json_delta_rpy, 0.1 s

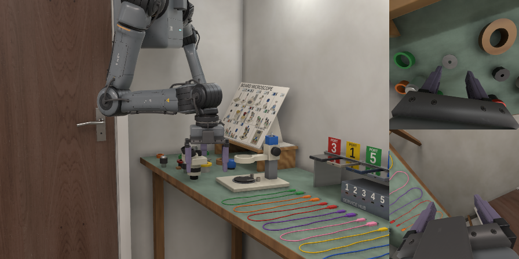R 270 -379 194, 0 0 -100, -96 -27 0, 94. L 90 550 42, 1 0 -100, 16 -99 0, 57. Base. Camera 511 -1732 528, -20 97 -16, 98 20 0

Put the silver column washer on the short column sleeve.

{"left": {"position": {"x": 2.8, "y": 2.8, "z": 0.8}, "rotation": {"roll": 0.2, "pitch": -0.3, "yaw": -3.6}}}
